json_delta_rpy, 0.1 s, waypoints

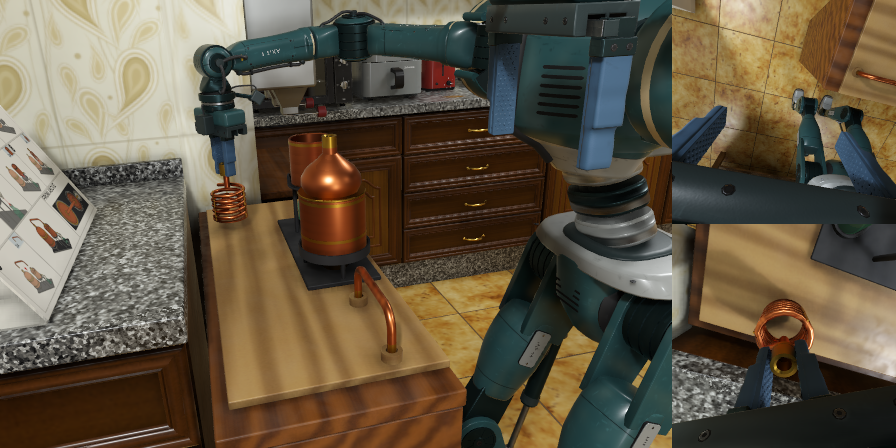R 545 -410 140, 0 0 -100, -52 86 0, 23. L 334 329 338, 0 0 -100, 0 -100 0, 110. Base. Camera 589 699 435, -22 -91 -36, -97 25 -4

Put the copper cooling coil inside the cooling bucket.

{"right": {"position": {"x": -0.3, "y": 1.0, "z": 72.7}, "rotation": {"roll": 0.0, "pitch": -0.1, "yaw": 5.2}, "grip": 0.00}, "left": {"position": {"x": -0.2, "y": 0.3, "z": 0.0}}, "base": {"forward": 0.3, "left": 0.3, "turn_left": 0.0}}
